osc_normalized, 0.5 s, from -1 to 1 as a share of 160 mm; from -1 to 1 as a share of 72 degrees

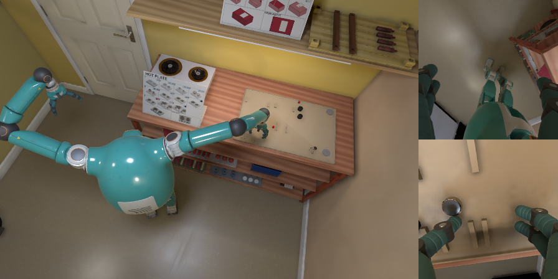R 164 -777 893, -4 -4 -100, -49 -87 5, 70, tips 0 -44 144, 12 43 145, -12 43 145. L 359 320 1195, 0 0 -100, 47 -88 0, 126, tips 0 75 145, 12 -74 147, -12 -74 147. Base. Camera -546 -268 2313, 45 -11 -89, -18 -98 3

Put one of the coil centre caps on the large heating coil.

[0.021, -0.008, 0.000, 0.002, 0.000, -0.015, -0.11, 0.000, 0.000, 0.000, 0.000, 0.000, 0.000, 0.000, 0.000, 0.000, 0.000, 0.000, 0.000, 0.000, 0.000, 0.000, -1.00, 0.000, 0.000, 0.000, 0.000, 0.000, 0.000, 0.000, 0.000, 0.000, 0.000, 0.000, 0.000]
